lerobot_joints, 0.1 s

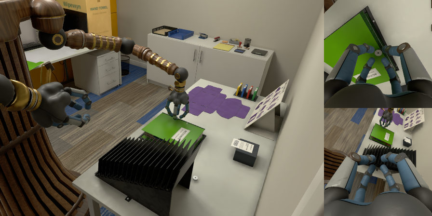R joints 80 105 -87 131 -40 39 -115, 533 -142 470, 14 78 -61, 86 -40 -31, 28, tips 0 -23 178, 24 1 179, 0 24 179, -23 0 179. L joints 66 76 -98 83 78 -80 -67, 692 531 95, -1 0 -100, -8 100 0, 37, tips 0 29 179, 28 0 179, 0 -28 179, -28 0 179. Torso joints 350. Base. Camera 988 -654 896, -27 81 -53, 93 35 6
{"right_j1.pos": 79.6, "right_j2.pos": 105.1, "right_j3.pos": -86.7, "right_j4.pos": 131.2, "right_j5.pos": -40.1, "right_j6.pos": 39.3, "right_j7.pos": -115.0, "right_grip.pos": 14, "right_thumb_x.pos": 0.0, "right_thumb_y.pos": -23.3, "right_thumb_z.pos": 178.3, "right_index_x.pos": 24.3, "right_index_y.pos": 0.5, "right_index_z.pos": 178.8, "right_middle_x.pos": -0.2, "right_middle_y.pos": 24.0, "right_middle_z.pos": 179.1, "right_ring_x.pos": -23.5, "right_ring_y.pos": -0.4, "right_ring_z.pos": 178.8, "left_j1.pos": 66.3, "left_j2.pos": 76.5, "left_j3.pos": -98.2, "left_j4.pos": 82.8, "left_j5.pos": 77.6, "left_j6.pos": -80.5, "left_j7.pos": -66.8, "left_grip.pos": 19, "left_thumb_x.pos": 0.0, "left_thumb_y.pos": 28.8, "left_thumb_z.pos": 178.8, "left_index_x.pos": 27.5, "left_index_y.pos": -0.3, "left_index_z.pos": 178.7, "left_middle_x.pos": -0.4, "left_middle_y.pos": -28.1, "left_middle_z.pos": 178.9, "left_ring_x.pos": -28.3, "left_ring_y.pos": 0.3, "left_ring_z.pos": 179.0, "t1.pos": 350.4, "forward.pos": 0.0, "left.pos": 0.0, "turn_left.pos": 0.0}

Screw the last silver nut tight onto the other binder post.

{"right_j1.pos": 79.5, "right_j2.pos": 105.1, "right_j3.pos": -86.7, "right_j4.pos": 131.1, "right_j5.pos": -40.1, "right_j6.pos": 39.4, "right_j7.pos": -115.0, "right_grip.pos": 14, "right_thumb_x.pos": 0.0, "right_thumb_y.pos": -23.2, "right_thumb_z.pos": 178.3, "right_index_x.pos": 24.3, "right_index_y.pos": 0.6, "right_index_z.pos": 178.8, "right_middle_x.pos": -0.3, "right_middle_y.pos": 24.5, "right_middle_z.pos": 179.7, "right_ring_x.pos": -23.6, "right_ring_y.pos": -0.4, "right_ring_z.pos": 178.8, "left_j1.pos": 65.0, "left_j2.pos": 76.5, "left_j3.pos": -96.7, "left_j4.pos": 81.8, "left_j5.pos": 77.7, "left_j6.pos": -81.8, "left_j7.pos": -59.2, "left_grip.pos": 19, "left_thumb_x.pos": 0.0, "left_thumb_y.pos": 29.1, "left_thumb_z.pos": 178.6, "left_index_x.pos": 27.8, "left_index_y.pos": -0.2, "left_index_z.pos": 178.8, "left_middle_x.pos": -1.0, "left_middle_y.pos": -28.1, "left_middle_z.pos": 179.5, "left_ring_x.pos": -28.2, "left_ring_y.pos": 0.2, "left_ring_z.pos": 179.0, "t1.pos": 350.4, "forward.pos": 0.0, "left.pos": 0.0, "turn_left.pos": 0.0}
